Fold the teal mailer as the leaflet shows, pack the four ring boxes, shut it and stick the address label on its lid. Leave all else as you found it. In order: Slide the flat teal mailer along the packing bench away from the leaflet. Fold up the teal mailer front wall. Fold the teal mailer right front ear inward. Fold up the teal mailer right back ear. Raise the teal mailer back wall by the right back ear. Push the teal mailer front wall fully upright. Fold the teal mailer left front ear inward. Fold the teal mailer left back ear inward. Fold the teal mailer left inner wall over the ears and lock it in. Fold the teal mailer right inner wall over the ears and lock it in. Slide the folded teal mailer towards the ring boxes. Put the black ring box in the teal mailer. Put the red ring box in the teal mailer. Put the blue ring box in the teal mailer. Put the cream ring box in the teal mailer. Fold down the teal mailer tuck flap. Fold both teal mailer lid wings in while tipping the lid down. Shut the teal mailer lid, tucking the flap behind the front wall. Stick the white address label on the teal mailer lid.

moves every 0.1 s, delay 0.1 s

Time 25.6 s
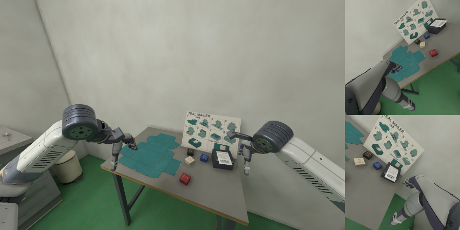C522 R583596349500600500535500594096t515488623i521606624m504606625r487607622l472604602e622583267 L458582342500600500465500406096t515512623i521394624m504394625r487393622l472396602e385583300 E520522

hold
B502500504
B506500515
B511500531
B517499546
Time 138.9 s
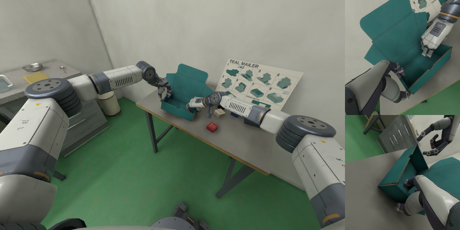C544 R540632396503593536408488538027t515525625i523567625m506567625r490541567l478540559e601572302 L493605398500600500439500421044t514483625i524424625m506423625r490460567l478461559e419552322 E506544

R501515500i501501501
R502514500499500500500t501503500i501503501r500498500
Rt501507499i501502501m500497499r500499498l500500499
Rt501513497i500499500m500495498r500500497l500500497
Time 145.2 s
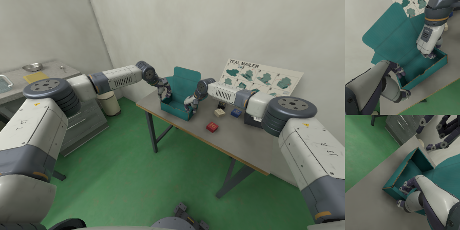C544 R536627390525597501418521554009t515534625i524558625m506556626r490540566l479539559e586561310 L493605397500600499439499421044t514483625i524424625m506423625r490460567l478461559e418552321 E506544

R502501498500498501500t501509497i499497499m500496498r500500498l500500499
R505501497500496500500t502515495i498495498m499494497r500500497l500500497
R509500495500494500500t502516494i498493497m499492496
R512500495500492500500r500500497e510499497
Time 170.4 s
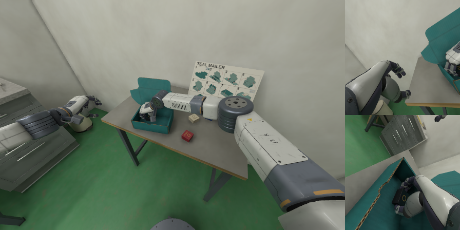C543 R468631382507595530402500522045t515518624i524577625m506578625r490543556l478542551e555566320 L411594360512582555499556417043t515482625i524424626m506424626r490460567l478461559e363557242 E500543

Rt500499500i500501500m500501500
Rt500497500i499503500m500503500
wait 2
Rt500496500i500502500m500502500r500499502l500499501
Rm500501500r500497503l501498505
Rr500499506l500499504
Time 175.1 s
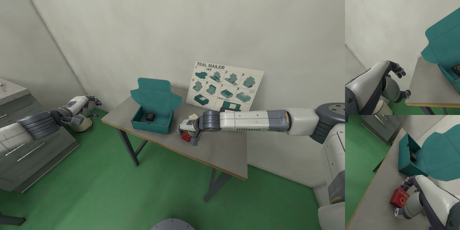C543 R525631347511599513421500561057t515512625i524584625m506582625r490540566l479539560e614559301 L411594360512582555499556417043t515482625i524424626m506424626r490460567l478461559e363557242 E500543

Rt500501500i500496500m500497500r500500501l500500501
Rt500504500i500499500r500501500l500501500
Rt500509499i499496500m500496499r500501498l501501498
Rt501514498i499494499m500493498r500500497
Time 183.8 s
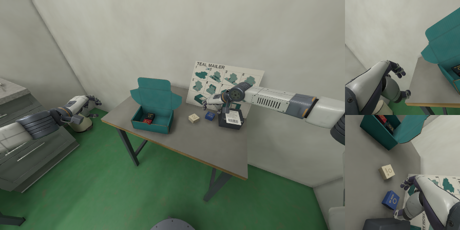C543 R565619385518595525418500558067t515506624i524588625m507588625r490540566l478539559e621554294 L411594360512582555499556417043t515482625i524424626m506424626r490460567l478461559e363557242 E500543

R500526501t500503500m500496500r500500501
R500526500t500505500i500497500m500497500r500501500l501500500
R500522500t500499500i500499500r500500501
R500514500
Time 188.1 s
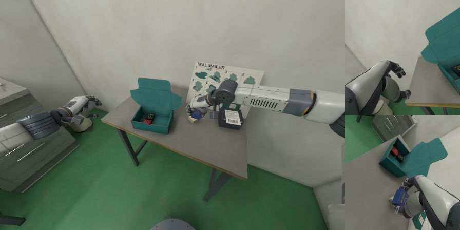C543 R535609365512596525409501542045t515518624i524577625m506578625r489542556l478542551e618548298 L411594360512582555499556417043t515482625i524424626m506424626r490460567l478461559e363557242 E500543

R445500502499493501500
R445500506499493500500
R446500511500494500500e455501526
R447501515500494500500e452501524
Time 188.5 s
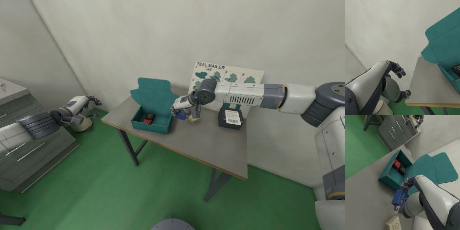C543 R514608364509596525406501533045t515518624i524577625m506578625r489542556l478542551e604548308 L411594360512582555499556417043t515482625i524424626m506424626r490460567l478461559e363557242 E500543

R450501522502494500500t500515498m500494499r500501500e452505521
R453502526503494500500e453507517
R461507526504495500500
R469516522503496500500
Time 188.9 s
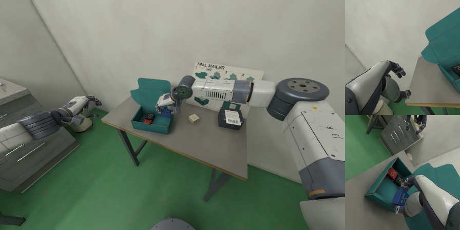C543 R495609372508596527403501526045t515518625i524577625m506578625r490543556l478542551e586549316 L411594360512582555499556417043t515482625i524424626m506424626r490460567l478461559e363557242 E500543

R483528513
R494536505501499500500
R500538501
R501534500
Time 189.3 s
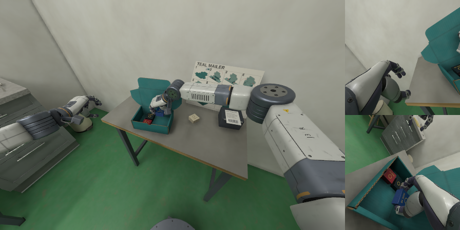C543 R486618378507595529402501522045t514518625i524577625m506578625r490543556l478542551e575556319 L411594360512582555499556417043t515482625i524424626m506424626r490460567l478461559e363557242 E500543

R501528500e497512500
R500522500t501511498i499494499m500495499
R500512501501500500500t500504500i500498500m500498500
R500506499t500499500i500501500m500501500
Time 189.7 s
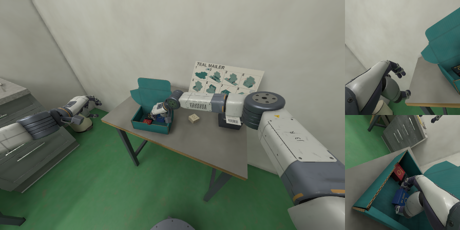C543 R486630378507595529402501522045t514518625i524577625m506578625r490543556l478542551e574562319 L411594360512582555499556417043t515482625i524424626m506424626r490460567l478461559e363557242 E500543

Rt500499500i500502500m500502500
Ri500501500
Rt500498500i500502500m500503500
Rt500494500i500504500m500504500r500500501l500500501
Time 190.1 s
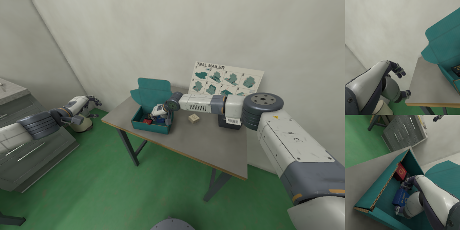C543 R486631378507595530402500522049t514516625i524579626m506580625r490543556l478542551e574563319 L411594360512582555499556417043t515482625i524424626m506424626r490460567l478461559e363557242 E500543

Rt501495500r500499502l501498503
Rt501497500i500502500r500498506l501497504
Rr500499504l500499503
R500499500m500499500l500500502
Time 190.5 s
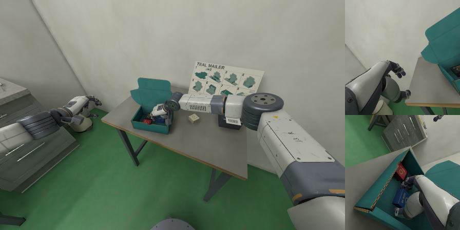C543 R486631378507595530402500522057t515511625i524583626m506583625r490542559l478540554e574563319 L411594360512582555499556417043t515482625i524424626m506424626r490460567l478461559e363557242 E500543

R500492500r500498503l500500502
R500484500r500498504
R500472501
R501463500t500499500i500501500m500502500l501500502
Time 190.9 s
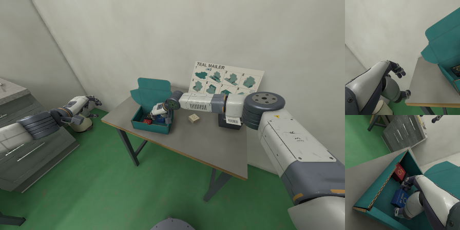C543 R486628378507595530402500522057t515511625i524583626m506583625r490539563l478540556e574561319 L411594360512582555499556417043t515482625i524424626m506424626r490460567l478461559e363557242 E500543

R505458496499501500500r500501501e510474498
R511460490498502501500t500496500i500504500m500504500r500501501
R522472481497505501500t500497500r500501501l500500502
R532483473496507502500t500496500i500504500m500503500
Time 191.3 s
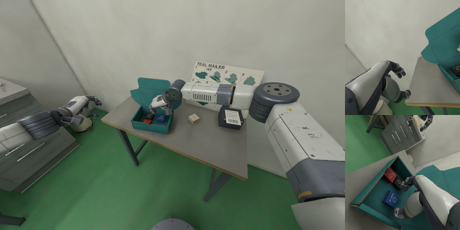C543 R488614377507595529403500523060t515510625i524584626m506585625r490540565l479540558e578553318 L411594360512582555499556417043t515482625i524424626m506424626r490460567l478461559e363557242 E500543

R541492470495509501500m500502500
R545495473495509501500m500502500
R547497478496510501500e544490479
R550499483498510501500
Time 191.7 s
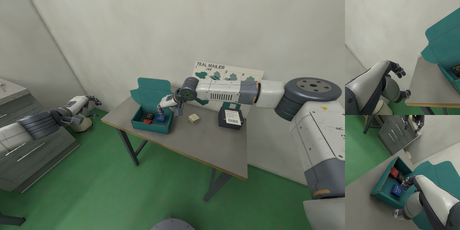C543 R502609366508597523406500533067t515506625i524588626m506588625r490540566l478539560e594548313 L411594360512582555499556417043t515482625i524424626m506424626r490460567l478461559e363557242 E500543

R552499488499511501500
R554500490499511500500
R554500492498511500500
R551500494498511500500e534499471
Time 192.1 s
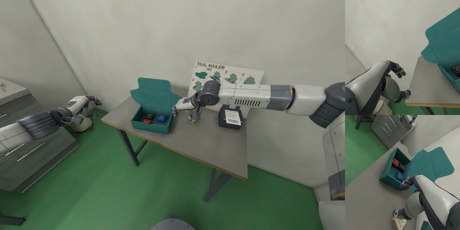C543 R522608360510597520411499546067t515506625i524588626m507588625r490540566l478539560e611546303 L411594360512582555499556417043t515482625i524424626m506424626r490460567l478461559e363557242 E500543

R545500503499512500500e526498476
R537500515499512500500
R527500531499513500500
R520501544498514501500
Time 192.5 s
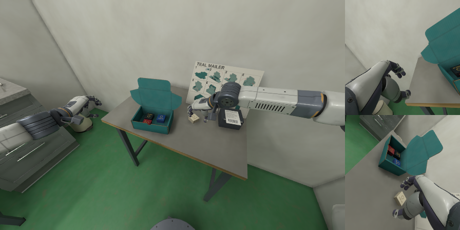C543 R540608361512598517420499559067t515506625i524588626m507588625r490540566l478539560e621547294 L411594360512582555499556417043t515482625i524424626m506424626r490460567l478461559e363557242 E500543

R514501551499514501500
R512500553499514501500e478500520
R512499553500514500500e475499521
R511499551500514500500e473499521
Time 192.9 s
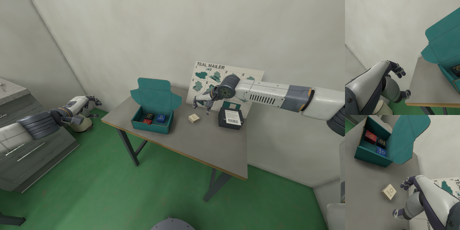C543 R547609378513598513432500573067t515506625i524588626m506588625r490540566l478539560e616548299 L411594360512582555499556417043t515482625i524424626m506424626r490460567l478461559e363557242 E500543

R505501538500512500500
R497501522500510500500
R486502499500506500500
R477503479500503500500
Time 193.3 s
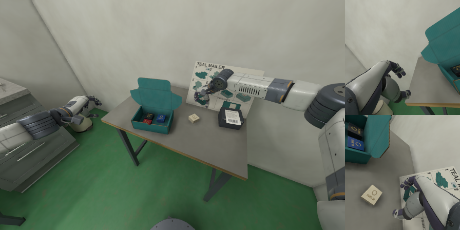C543 R549609393515598509445500584067t515506625i524588626m506588625r490540566l478539560e607548306 L411594360512582555499556417043t515482625i524424626m506424626r490460567l478461559e363557242 E500543

R473508468
R475513468
R484520479
R493523490e498505502
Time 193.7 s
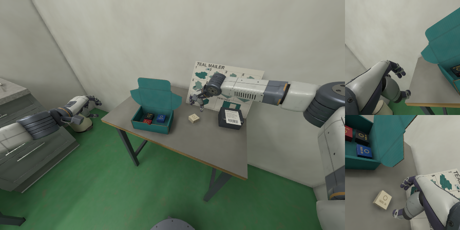C543 R540611384515598509447500585067t515506625i524588626m506588625r490540566l478539560e607547306 L411594360512582555499556417043t515482625i524424626m506424626r490460567l478461559e363557242 E500543

R498517498e499504501
hold
hold
hold
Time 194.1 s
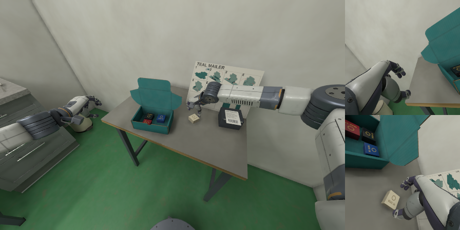C543 R538618382515598509447500585067t515506625i524588626m506588625r490540566l478539560e607549306 L411594360512582555499556417043t515482625i524424626m506424626r490460567l478461559e363557242 E500543

R500500500
R500504500m500499500
R500512501
R500520501t500502500i500499500
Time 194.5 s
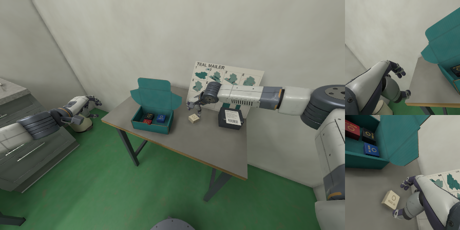C543 R538618382515598509447500585067t515506625i524588626m506588625r490540566l478539560e607549306 L411594360512582555499556417043t515482625i524424626m506424626r490460567l478461559e363557242 E500543

R501525501t501507500i499497500m500497500r500500498l501500499
R500526500t500501500i499500500m500499500r501500500l501500500
R500525500t500505500i500497500m500496500r500500499l501500499
R500519500t500501500i500499500m500499500r500500501l500499500
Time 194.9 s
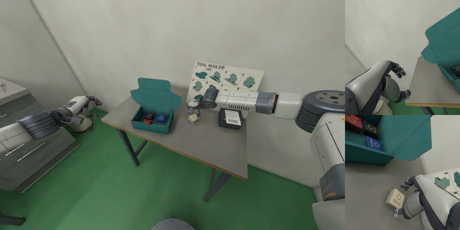C543 R539627382515598509447501585061t515510625i523586626m506586625r490540565l479539559e606554307 L411594360512582555499556417043t515482625i524424626m506424626r490460567l478461559e363557242 E500543

Rt500507500i500496500m500496500r500500499l500500499
Rt500498500i500499500m500499500r500500501l500500501
Rm500500499
R500500500t500501500i500499500m500498500l500500501
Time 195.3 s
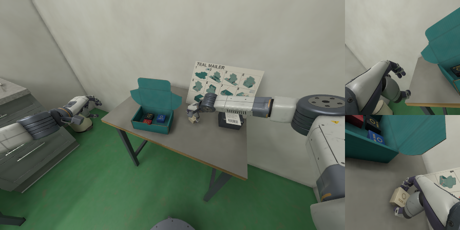C543 R538632382515598509447501585055t515513625i523583626m506583625r490540565l479539559e605557308 L411594360512582555499556417043t515482625i524424626m506424626r490460567l478461559e363557242 E500543

Rt500508499i500497499m500496499r500500498l500500499
Rt500501500i500499500m500499500r500500499l500500499
Rt500506499i500495500m500496500r500500499l500500499
Rt501509499i500493500m500494500r500500497l501500497
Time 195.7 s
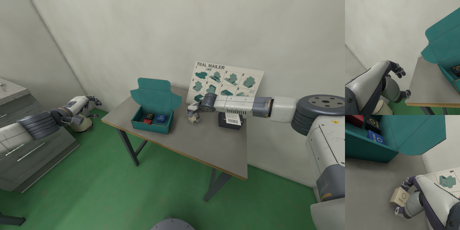C543 R538632382515598509447500585051t515516624i523581625m506581625r490540565l479539559e605557308 L411594360512582555499556417043t515482625i524424626m506424626r490460567l478461559e363557242 E500543

Rt501513498i500491499m500492499
Rt500501500i500499500m500499500r500500502l500500501
Rt500506500i500498500m500498500r500500502l500500502
Rt500512499i499495500m500496499r500501499l500501499
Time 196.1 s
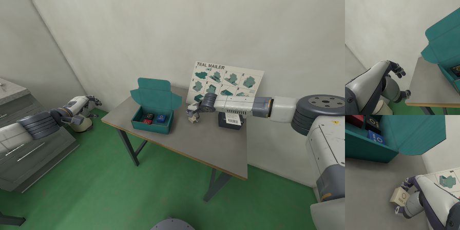C543 R538632382515598509447500585046t515517624i524578625m506578625r490540563l479539557e605557308 L411594360512582555499556417043t515482625i524424626m506424626r490460567l478461559e363557242 E500543

Rt501514498i499494499m500494499r500500497
Rt501515497i499492499m500492498
Ri500491499r500500497l500500498
R500496500l500501498
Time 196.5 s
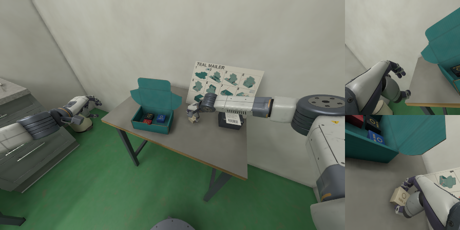C543 R538632382515598509447501585045t515518624i523578625m507578625r490540562l479540556e605557308 L411594360512582555499556417043t515482625i524424626m506424626r490460567l478461559e363557242 E500543

R500490500r500500497l500501498
R500483500e501487499
R500477500r500501497l500501498
R500476500
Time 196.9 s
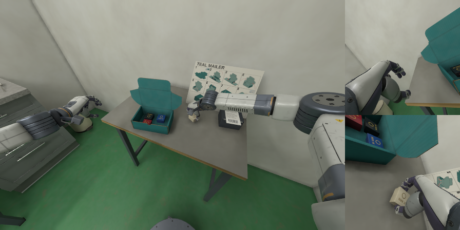C543 R538627382515598509447500585045t515518624i524578625m507578625r491540559l478541554e605555307 L411594360512582555499556417043t515482625i524424626m506424626r490460567l478461559e363557242 E500543

R500480500
R500487500r499501499l500500498
hold
hold
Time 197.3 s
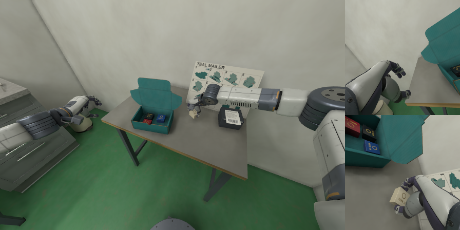C543 R539620382515598509447500585045t515518624i524578625m507578625r490542557l478542551e606551307 L411594360512582555499556417043t515482625i524424626m506424626r490460567l478461559e363557242 E500543

Rr500501499
hold
R500498500
R500487500
R501475499500499500500
R507470496501495500500
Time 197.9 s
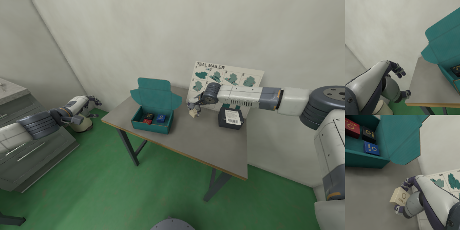C543 R538617382515598509447500585045t515518624i524578625m507578625r490543556l478542551e606550306 L411594360512582555499556417043t515482625i524424626m506424626r490460567l478461559e363557242 E500543

R514474491501489499500
R512483481501484499500
R503491470501481499500e522495482
R492498460501480499500e518495484
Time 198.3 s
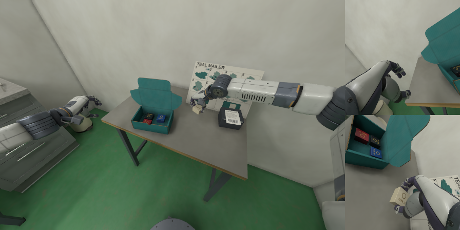C543 R542609377514598512435500576045t515518624i524578625m507578625r490543556l478542551e612546302 L411594360512582555499556417043t515482625i524424626m506424626r490460567l478461559e363557242 E500543

R485499458501481499500
R477501464501482499500
R469500476501484500500
R459501490500487500500t502515498i499492499
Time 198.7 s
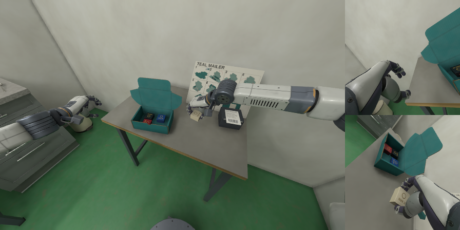C543 R535608363512598518418499557045t515518624i524578625m507578625r490543556l478542550e618545297 L411594360512582555499556417043t515482625i524424626m506424626r490460567l478461559e363557242 E500543

R451501500500489500500
R447501507500490499500e462499528
R446500509500491499500e458498527
R445499509500491500500e456499525
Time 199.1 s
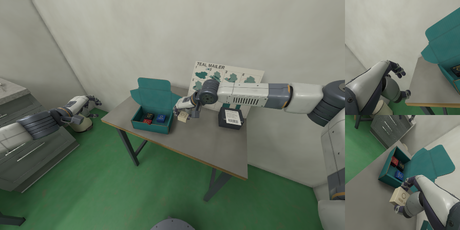C543 R517609363510598520410500544045t516518624i524578625m507578625r490543556l478542550e608546305 L411594360512582555499556417043t515482625i524424626m506424626r490460567l478461559e363558242 E500543

R445501507499490501500e457505522
R445501505498488501500e455506520
R446503502497488501500
R454507501498490501500
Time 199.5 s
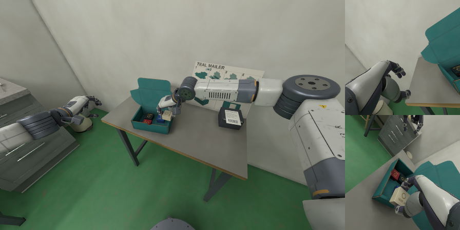C543 R495609366507598519405501531045t516518624i524578625m507578625r490543556l478542550e590547314 L411594360512582555499556417043t515482625i524424626m506424626r490460567l478461559e363557242 E500543

R465516499498492501500
R481527500499495501500
R493537500
R501538500e497519501
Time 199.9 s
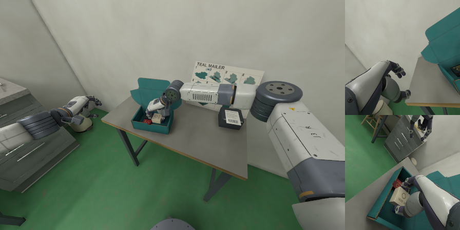C543 R483616366504599517402500522045t516518624i524578625m507578625r490543556l478542550e578553319 L411594360512582555499556417043t515482625i524424626m506424626r490460567l478461559e363557242 E500543

R501534500e498515500
R500527500500500500500
R500522500
R500512500t501512498i499494499m499494499
